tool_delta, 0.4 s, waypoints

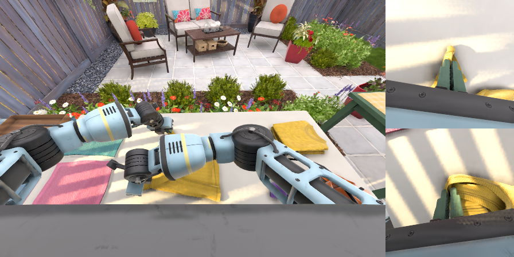R -216 544 150, -32 95 1, 1 -1 100, 5. L -125 551 422, 26 92 29, 97 -24 -10, 3. Base. Head 0 52. Camera 1362, 0 78 62, 100 0 0

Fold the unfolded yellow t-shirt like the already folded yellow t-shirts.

R500499500501501500515 L500501500500501500510 B500500500 E501500
